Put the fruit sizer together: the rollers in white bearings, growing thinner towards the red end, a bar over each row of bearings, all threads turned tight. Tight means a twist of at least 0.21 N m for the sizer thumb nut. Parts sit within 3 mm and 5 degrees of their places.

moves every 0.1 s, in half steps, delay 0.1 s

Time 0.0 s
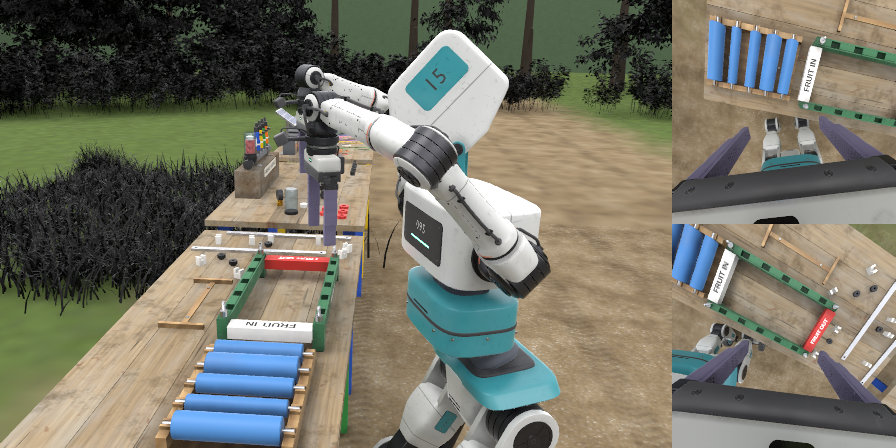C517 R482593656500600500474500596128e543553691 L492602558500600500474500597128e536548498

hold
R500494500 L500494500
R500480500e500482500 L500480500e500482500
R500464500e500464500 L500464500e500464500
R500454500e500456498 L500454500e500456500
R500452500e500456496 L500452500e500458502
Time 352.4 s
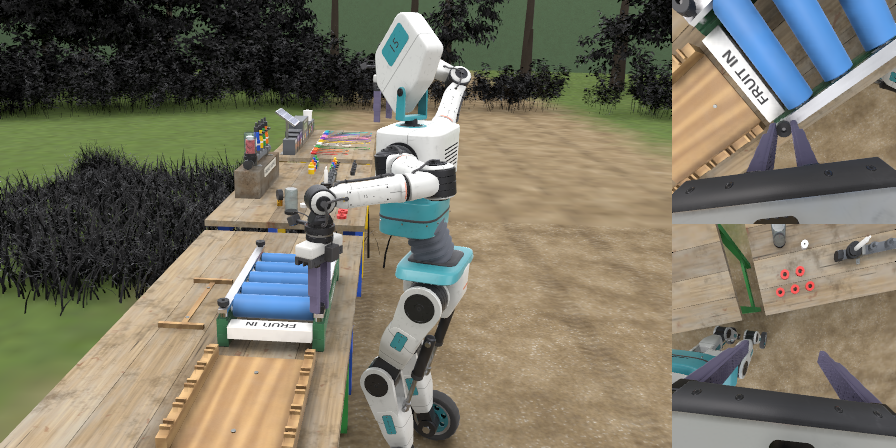C517 R547578853500600500541500591128e616538841 L491656579500600500555500584025e561582605

L500500500500520500500
L500500500500516500500
hold
hold
L500500500500504500514
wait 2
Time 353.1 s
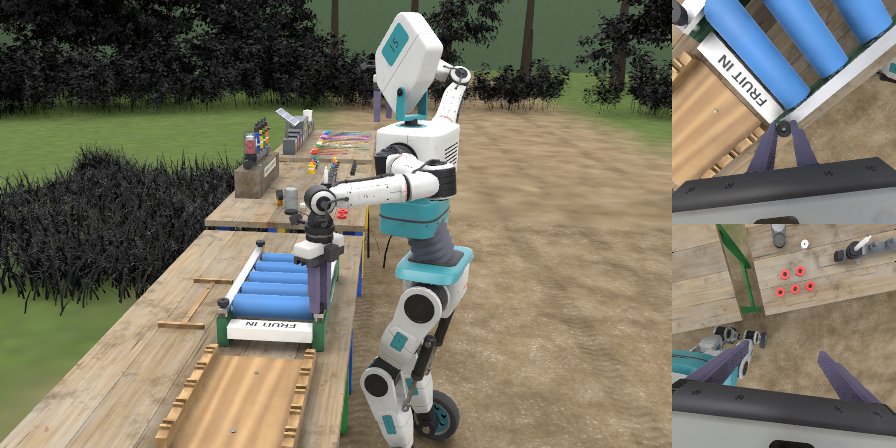C517 R547578853500600500541500591128e616538841 L491656579500600500561500579025e561582605

hold
hold
hold
L500490500
L500470500
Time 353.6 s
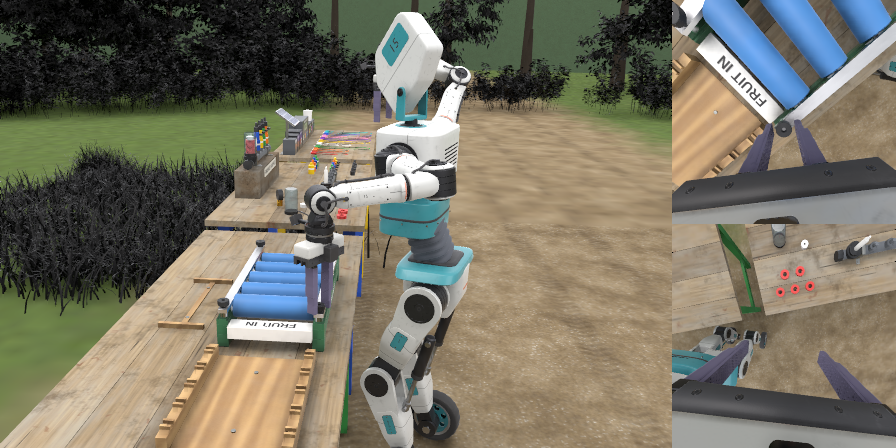C517 R547578853500600500541500591128e616538841 L491656579500600500562500578039e561582605

L500454500
L500450500
L500458500
L500470500
L500482500
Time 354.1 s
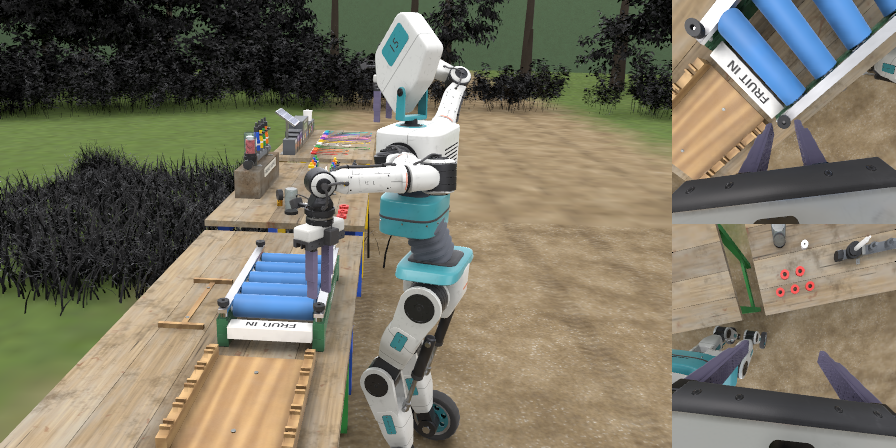C517 R547578853500600500541500591128e616538841 L491645579500600500562500578039e561579605

hold
hold
hold
B496500505
B486500519
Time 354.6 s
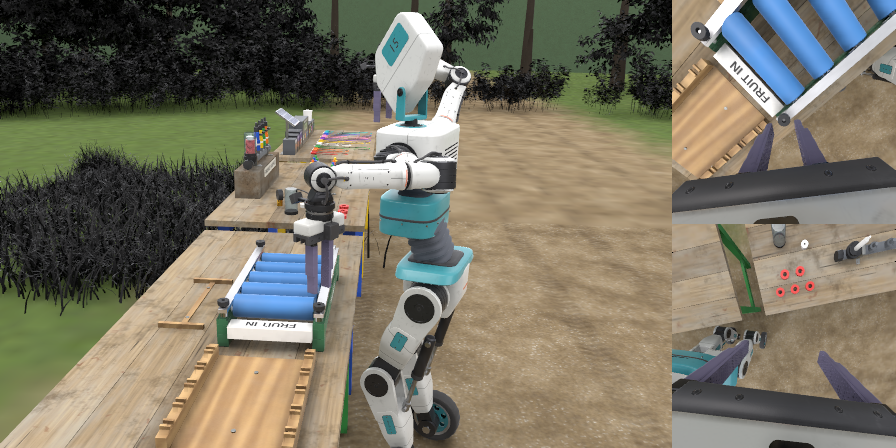C517 R546578853500600500541500591128e616538841 L491642579500600500562500578039e561578605

L504500498 B474499536
R504498496 B464498549
L506500498 B462498552
R500500500 B467499545
B478500531
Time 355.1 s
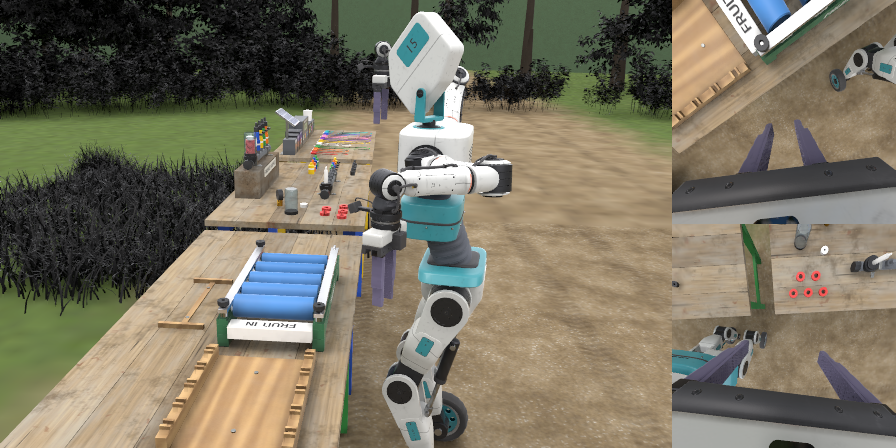C517 R543578841500600500526500597128e613537841 L532643561500600500549500587039e592578600

L494500502 B491500513
R498502502 L492500502
hold
R500500502
hold
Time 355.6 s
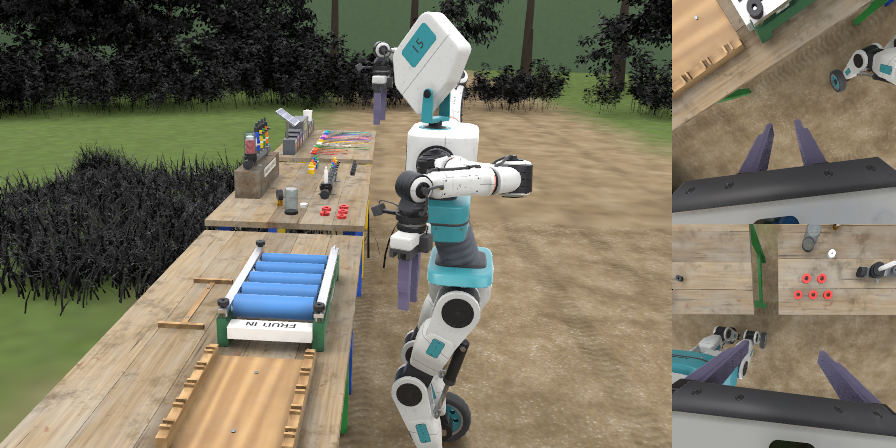C517 R542578838500600500522500597128e613538840 L540643559500600500546500589039e605578598

hold
hold
hold
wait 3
L491500522500498500505
L480502549
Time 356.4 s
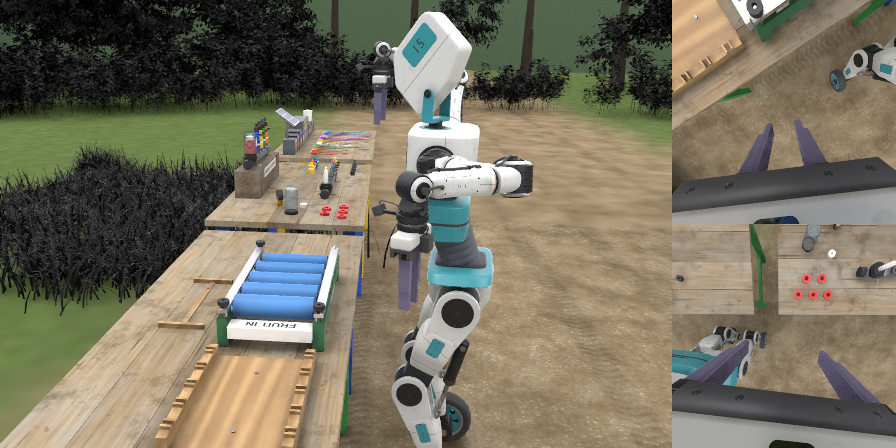C517 R542578838500600500522500597128e612538840 L541643559500600500546500589039e604578598

L470502573500496500500
L465504591500494500500
L461504599502494500500
L459504599502494500500
L459504601502492500500e480504489
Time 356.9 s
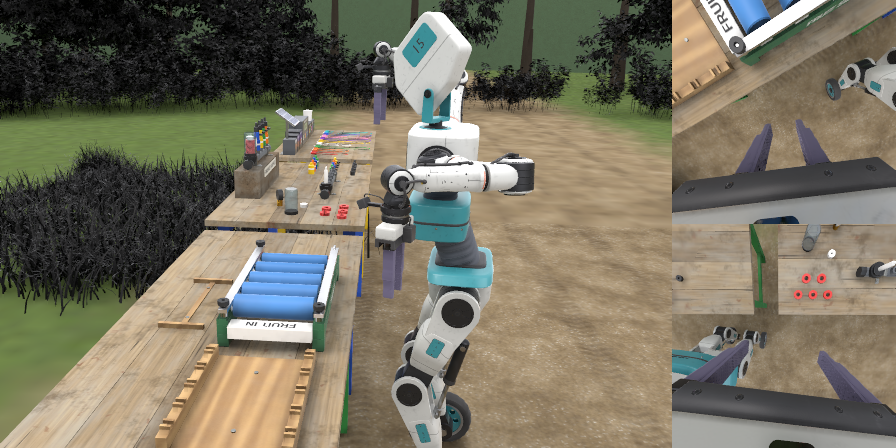C517 R542578838500600500522500597128e612538840 L533643579500600499542500591044e605577599

L459504601502492500500e472504485
L459502601502494500500e459504481
L459504601502494500500
L459504599502494502500
L459504599502494500500
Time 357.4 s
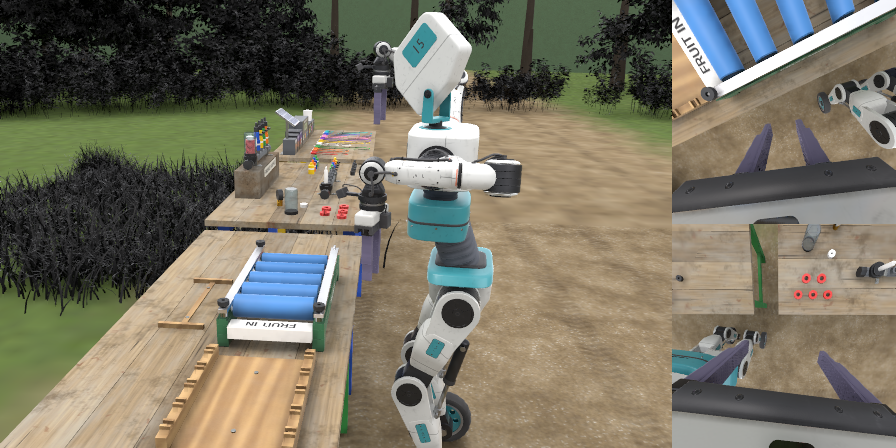C517 R542578838500600500522500597128e612538840 L521644607500600499536500593044e595577594

L459504601502494500500
L459504601502492500500
L459504599502492500500
L459504599500494500500
L459504601500494502500
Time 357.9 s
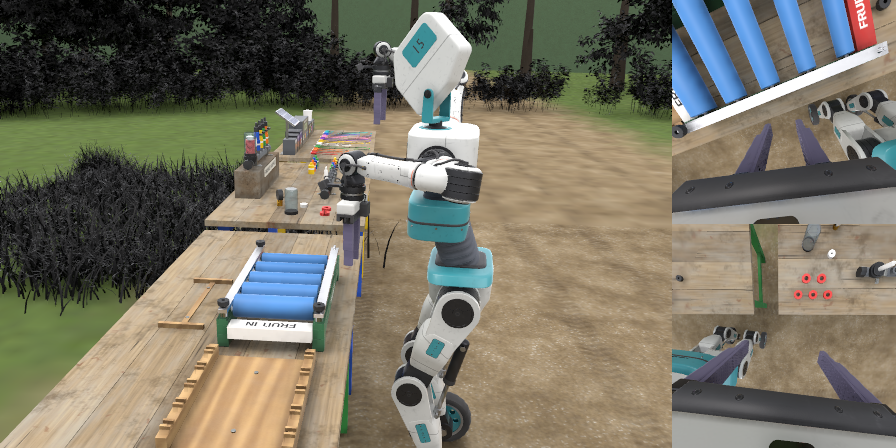C517 R542578838500600500522500597128e612538840 L510645635501600500530500595044e569581590

L459504601502492502500
L459504601502492500500
L459504601502494500500e376536554
L459504601502494500500e388528562
L459504599500494502500e396524571
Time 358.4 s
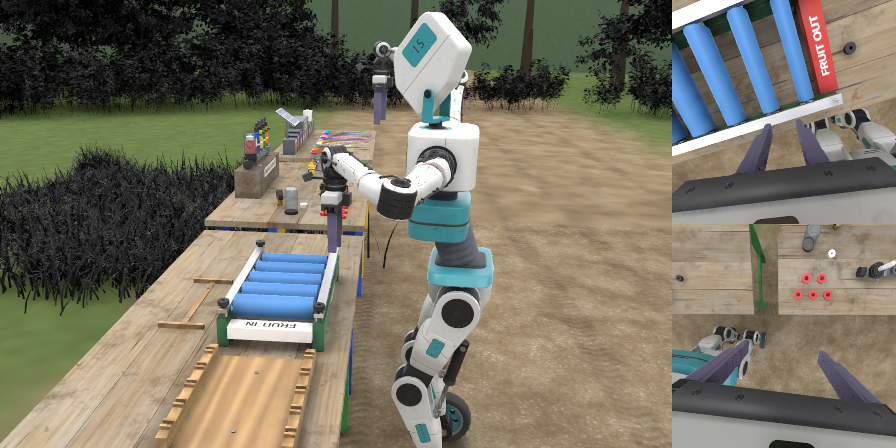C517 R542578838500600500522500597128e612537840 L499646663500600500524500597044e533593598

L461504601500494500500
L459504601502494500500
L459508601502494502500
L461512601502494502500e439496584
L461524597502494502500e449492584
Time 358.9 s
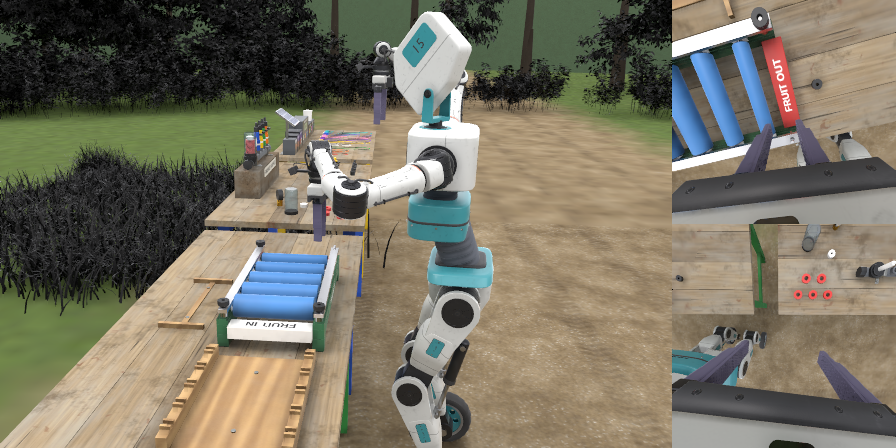C517 R542578838500600500522500597128e612537840 L487648691501600499518500598044e507599622

L463540589500494502500e460508577
L470562573e474526567
L478576557502498500500e487534546
L485576534
L491566516502498502500
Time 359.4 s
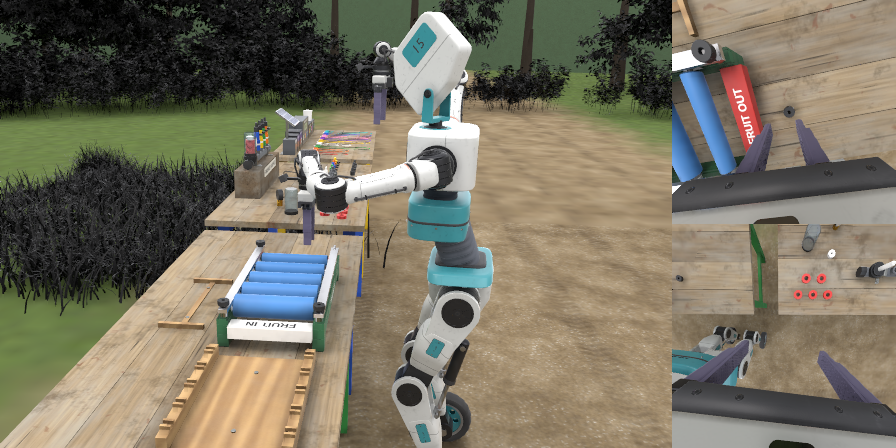C517 R542578838500600500522500597128e612537840 L479659712501600499514501599044e497602642

L496548506
L500532500
L500516500
hold
hold
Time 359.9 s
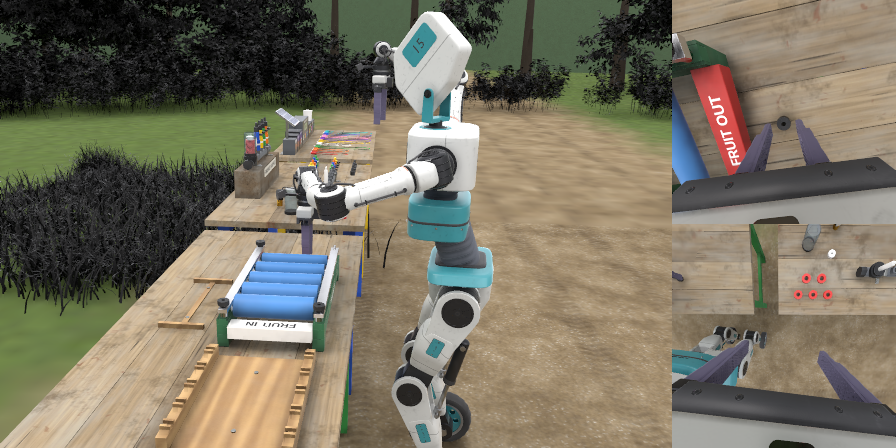C517 R542578838500600500522500597128e612538840 L478673716500600500512500599044e498608644

hold
L500518498
L500536498
L502536500
L500526502
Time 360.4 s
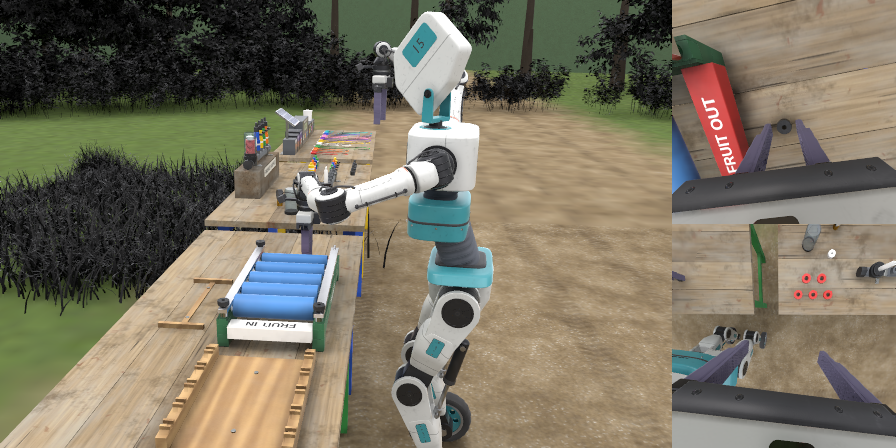C517 R542578838500600500522500597128e612538840 L477677716500600500512500599044e498609644

L500514500
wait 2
L500500500500500500460
L500500500500500500460
L500500500500500500460
hold
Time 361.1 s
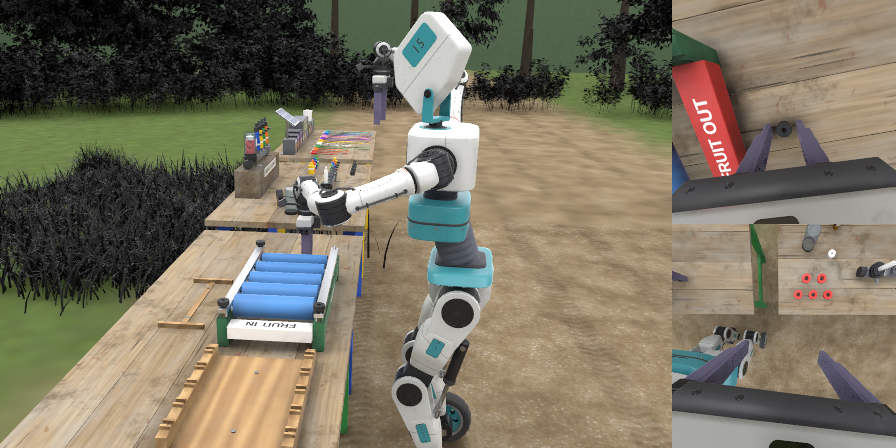C517 R542578838500600500522500597128e612538840 L478680716500600500512500599044e499611644

L500500500500500500473
hold
L500496500
L500476500
L500450500
